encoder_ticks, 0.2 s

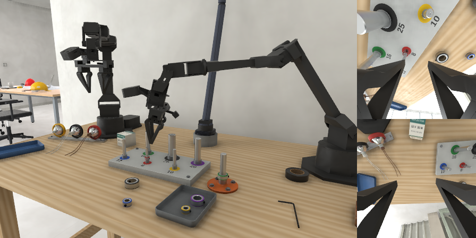R joints 37 -10 98 -1 92 37, 308 -288 240, 1 -2 -100, 0 100 -2, 66. L joints 60 36 59 2 70 -5, 343 -32 113, 10 -24 -97, 90 43 -1, 39. Camera 929 377 326, -86 -47 -22, -48 88 -1
2468,1939,3158,2038,3099,2468,66,2731,2460,2715,2067,2848,1993,39

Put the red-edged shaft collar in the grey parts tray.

2468,1939,3158,2038,3099,2468,66,2762,2488,2689,2058,2823,2025,34
